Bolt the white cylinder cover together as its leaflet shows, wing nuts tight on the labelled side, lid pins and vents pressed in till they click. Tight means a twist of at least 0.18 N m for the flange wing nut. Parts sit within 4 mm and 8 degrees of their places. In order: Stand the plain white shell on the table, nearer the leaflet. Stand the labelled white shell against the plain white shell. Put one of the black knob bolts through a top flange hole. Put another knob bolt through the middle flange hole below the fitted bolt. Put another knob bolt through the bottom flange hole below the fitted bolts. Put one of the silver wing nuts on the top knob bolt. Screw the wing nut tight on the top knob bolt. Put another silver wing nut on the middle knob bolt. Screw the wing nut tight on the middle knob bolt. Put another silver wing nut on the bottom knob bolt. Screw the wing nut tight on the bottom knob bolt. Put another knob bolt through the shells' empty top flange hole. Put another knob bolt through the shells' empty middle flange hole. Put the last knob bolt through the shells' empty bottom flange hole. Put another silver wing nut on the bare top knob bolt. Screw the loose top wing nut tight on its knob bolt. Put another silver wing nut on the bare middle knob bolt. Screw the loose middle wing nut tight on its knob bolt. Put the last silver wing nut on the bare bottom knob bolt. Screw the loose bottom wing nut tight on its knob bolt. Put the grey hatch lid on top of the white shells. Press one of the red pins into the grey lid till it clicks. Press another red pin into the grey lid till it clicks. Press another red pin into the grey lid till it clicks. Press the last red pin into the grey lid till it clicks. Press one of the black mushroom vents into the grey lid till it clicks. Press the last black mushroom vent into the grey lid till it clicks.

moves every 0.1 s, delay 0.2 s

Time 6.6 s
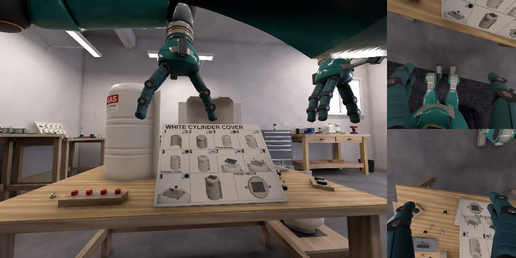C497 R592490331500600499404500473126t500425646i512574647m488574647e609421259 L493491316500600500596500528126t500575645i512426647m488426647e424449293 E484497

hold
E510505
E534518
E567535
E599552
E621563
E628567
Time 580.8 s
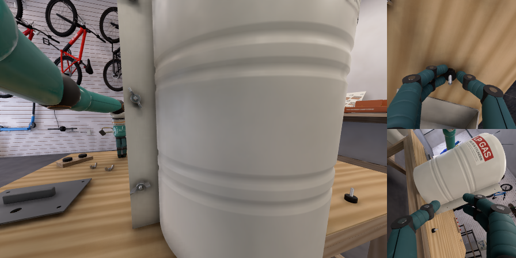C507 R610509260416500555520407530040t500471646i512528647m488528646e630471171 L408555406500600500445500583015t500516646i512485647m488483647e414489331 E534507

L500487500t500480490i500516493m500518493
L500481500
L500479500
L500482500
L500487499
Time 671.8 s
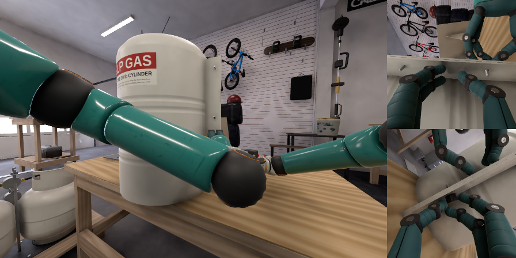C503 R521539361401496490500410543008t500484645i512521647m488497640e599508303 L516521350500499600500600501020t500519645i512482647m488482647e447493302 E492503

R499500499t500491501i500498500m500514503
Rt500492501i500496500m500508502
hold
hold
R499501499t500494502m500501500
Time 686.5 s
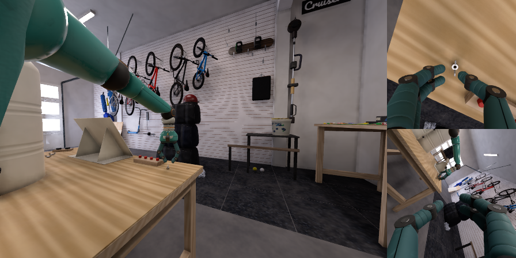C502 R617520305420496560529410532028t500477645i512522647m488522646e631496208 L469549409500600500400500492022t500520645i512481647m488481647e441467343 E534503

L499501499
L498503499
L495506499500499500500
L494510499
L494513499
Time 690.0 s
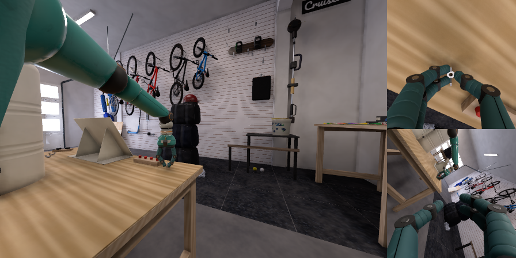C502 R617520305420496560529410532028t500477645i512522647m488522646e631496208 L466553408500600500400500491005t500513646i512490647m488491647e440469343 E534503

L500495500
hold
hold
R501494499t500494500i500506500m500506500 L505498496501501500500
R503486498501499499500e501498498 L512495492503503499500e493487497
R507473497e503486497 L521490487506505498500
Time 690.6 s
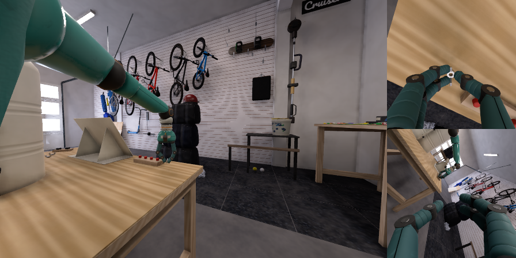C502 R617520305420496560529410532028t500477645i512522647m488522646e631496208 L466548408500600500400500491005t500513646i512490647m488491647e438467342 E534503

R510464495501498499500 L530487481508508496500
R512453494502498498500 L539484474510511494500
R513447493502498498500 L544481471512512493500
R514444492501498498500 L546479469512512492500
R514444493501498498500 L546480468511513491500e490488493
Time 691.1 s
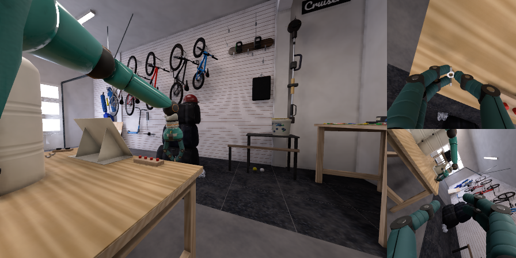C502 R621504303418496557526409531040t500471645i512528647m488527646e632488206 L480543400506599512400506504005t500513646i512490647m488491647e431458339 E534503

R514443493501498498500 L546480468511513490500e493489494
R513445493 L544480468510513488500e493493495
R513450493500499499500 L544479467509513487500
R510459494500499498500 L543478467509513485500
R507471497 L543478467508513484500
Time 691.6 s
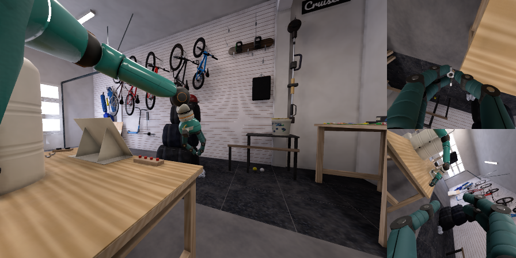C502 R629473299416499555521407531040t500471645i512528647m488528646e633475207 L505532383529591530407519530005t500513646i512490647m488491647e425452335 E534503

R504482498 L542479467506513483500
R502492499 L541478467504513481500
R501497500 L539477466503512479500e502503501
L538476465501511478500
L537476464499510478500
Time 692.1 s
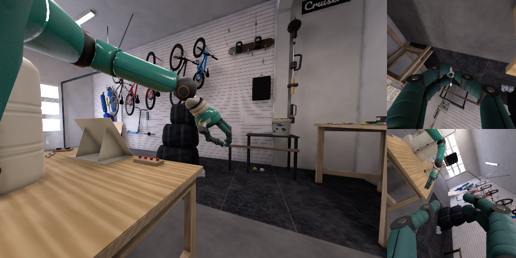C502 R632459297416501554519407531040t500471645i512528647m488528646e633469210 L530519365562572530427540555005t500513646i512490647m488491647e424453335 E534503

L536476464496509478500
L534475464494507478500
L533473464492505478500
L532471463489503478500
L532469463486500479500
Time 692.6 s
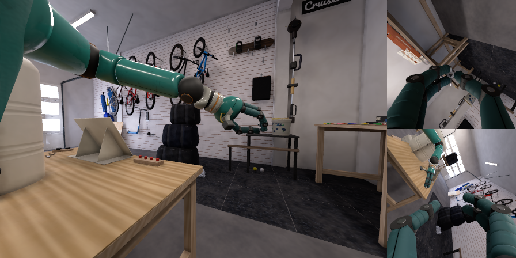C502 R632458297416500554519407531040t500471645i512528647m488528646e632469210 L552505345590541516459566563005t500513646i512490647m488491647e427462338 E534503

L531469464485498481500e530546508
L530467462483495482500e541544506
L529466462481493484500
L529466463480491487500
L530465463479489489500
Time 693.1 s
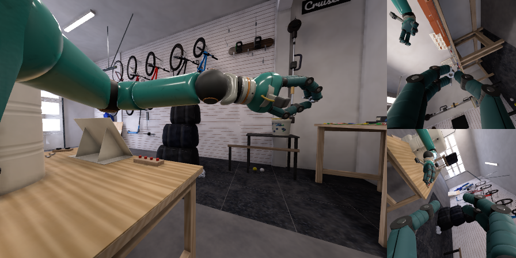C502 R632458297416500554519407531040t500471645i512528647m488528646e633469210 L570487324599508511488590542005t500513646i512490647m488491647e441485343 E534503

L530464462479487491500e587516484
L529465463479486494500e591502475
L526468466481487496500e583493469
L522474472484488497500e569488466
L515481480489491499500
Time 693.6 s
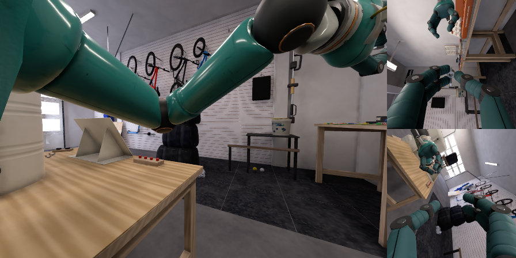C502 R632458297416500554519407531040t500471645i512528647m488528646e632469210 L586467304595497532502600502005t500513646i512490647m488491647e484497336 E534503

L510488487493494500500
L505494494
L501498498499499500500
hold
hold
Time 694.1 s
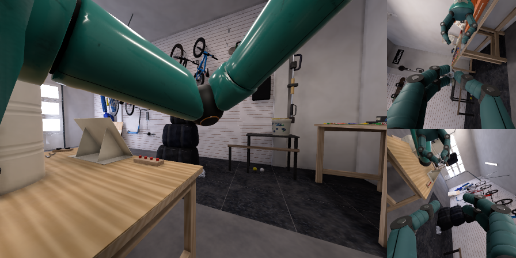C502 R632458297416500554519407531040t500471645i512528647m488528646e632469210 L594458295589502546506599484005t500513646i512490647m488491647e507492324 E534503

hold
Lt500495498m500506497
hold
hold
R499500500 Lm500504499
Lt500495499i500504498m500503499
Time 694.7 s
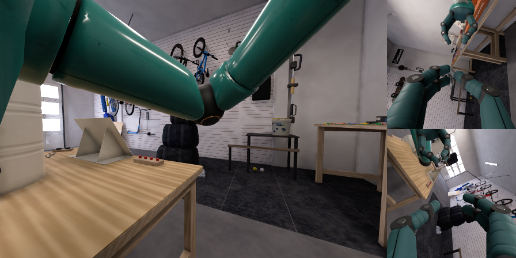C502 R632458297416500554519407531040t500471645i512528647m488528646e633469210 L593458294589503546506599484005t500513646i512490647m488492646e507492324 E534503

R500500500
hold
Li500503499 B497501501
B491504504
B483508509
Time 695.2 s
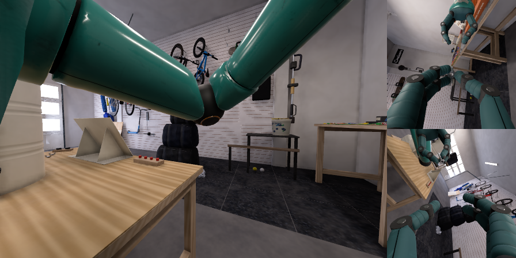C502 R632458297416500554519407531040t500471645i512528647m488528646e633469210 L593458294589503546506599484005t500514646i512491646m488492647e507492324 E534503

L498499499 B474511515
B465515519
B457518523
B451520526
B446522529
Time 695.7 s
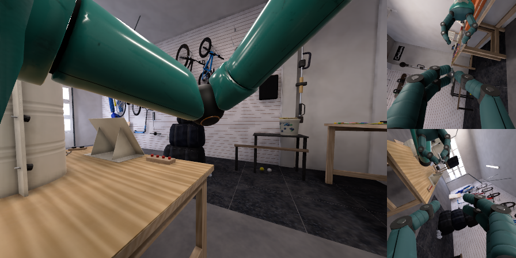C503 R632458297416500554519407531040t500471645i512528647m488528646e632469210 L594458295589503546505599484005t500514646i512491646m488492647e507492324 E534503

B442524531
B440525533
B439525534
B439525533
B439525533
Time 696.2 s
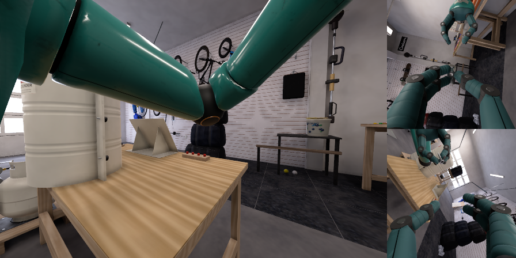C502 R632458297416500554519407531040t500471645i512528647m488528646e633469210 L594458295589503546506599484005t500514646i512491646m488492647e507492324 E534503

B442523531
B446522529
B451520527
B457518524
B465515519
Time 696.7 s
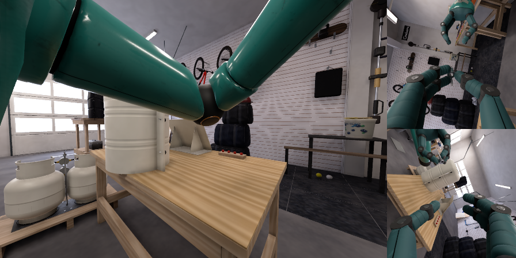C502 R632458297416500554519407531040t500471645i512528647m488528646e633469210 L593458294589502546506599484005t500514646i512491646m488492647e507492324 E534503

B473512514
B481508510
B491504506
hold
B501503501
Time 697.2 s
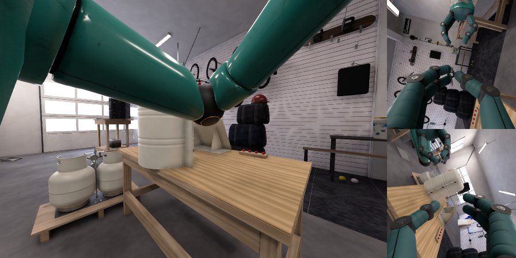C502 R632458297416500554519407531040t500471645i512528647m488528646e633469210 L593458294589502546506599484005t500514646i512491646m488492647e507492324 E534503

B503507503
B503511506
B504514508
B505517509
Lt500494497i500503499m500503499 B506520510
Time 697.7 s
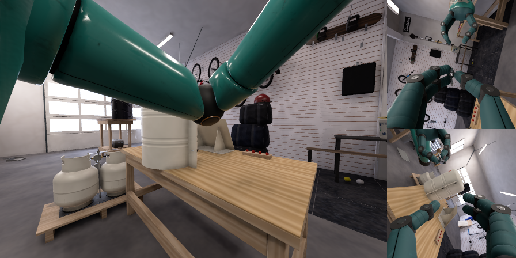C502 R632458297416500554519407531040t500471645i512528647m488528646e633469210 L594458294589503546506599484005t500514646i512491646m488492647e507492324 E534503

B507523512
B508526514
B509528515
B510530516
B510533517
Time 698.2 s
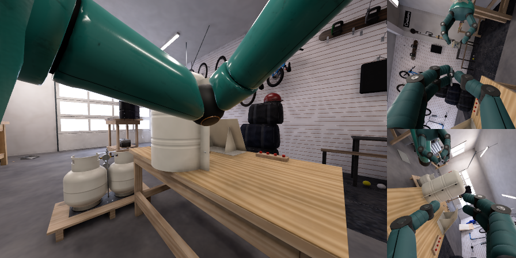C502 R632458297416500554519407531040t500471645i512528647m488528646e633469210 L594458294589503546506599484005t500513646i512491647m488492647e507492324 E534503

B511535518
B511536519
B511536519
B512537520
B512538520
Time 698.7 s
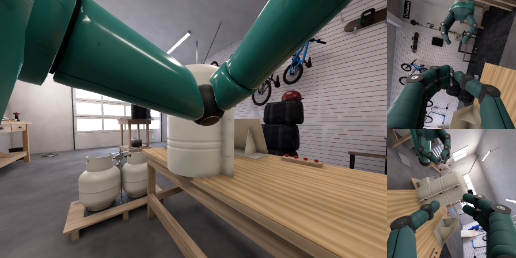C503 R632458297416500554519407531040t500471645i512528647m488528646e633469210 L593458295589503546506599484005t500513646i512490647m488492647e507492324 E534503

B512539520
B512538520
B512538521
B511537520
B511536519
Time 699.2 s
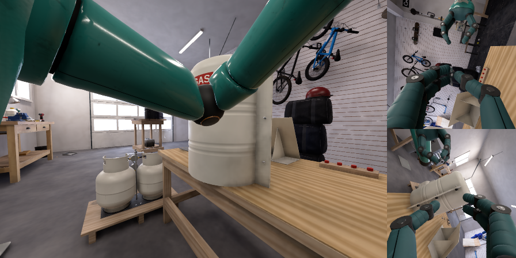C502 R632458297416500554519407531040t500471645i512528647m488528646e633469210 L594458294589503546506599484005t500513646i512490647m488492647e507492324 E534503

B511535518
B511533517
B510531516
B509528515
B508526514
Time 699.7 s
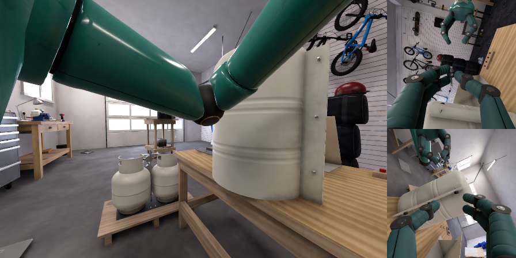C503 R632458297416500554519407531040t500471645i512528647m488528646e633469210 L593458295589503546506599484005t500513646i512490647m488492647e507492324 E534503

B507523513
B507520511
B506518509
B505515507
B503511506
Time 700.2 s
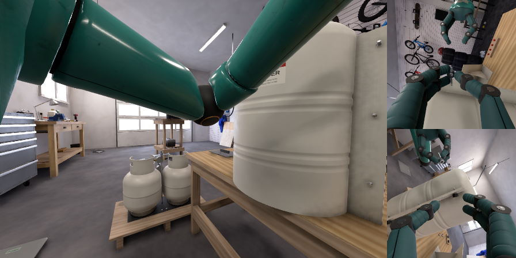C502 R632458297416500554519407531040t500471645i512528647m488528646e633469210 L593458294589503546506599484005t500513646i512490647m488492647e507492324 E534503

B502507504
B501504502
hold
hold
hold
